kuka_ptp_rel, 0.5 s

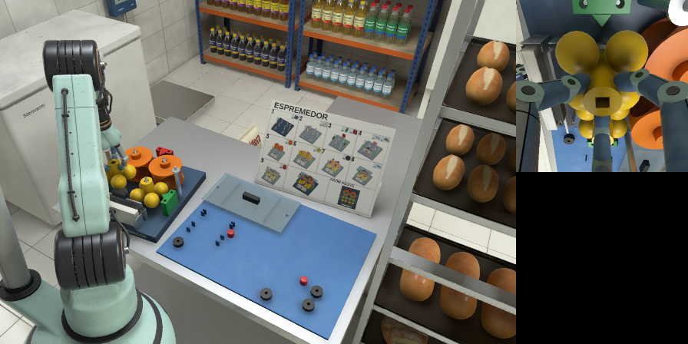R joints -46 32 97 -9 45 75, 350 371 158, 0 -1 -100, 92 -39 1, 29, tips 0 -21 145, 19 11 145, -22 13 145. Torso joints 273. Base. Camera -308 -531 1022, 65 37 -66, 50 -87 1

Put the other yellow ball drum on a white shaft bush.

PTP_REL {A1 0.37, A2 3.45, A3 0.53, A4 -0.64, A5 -3.97, A6 0.54}
GRIP(14.5)
SET_thumb({thumb_x 1.0, thumb_y -10.1, thumb_z 6.1})
SET_index({index_x 11.1, index_y 5.7, index_z 9.0})
SET_middle({middle_x -9.9, middle_y 5.9, middle_z 8.0})
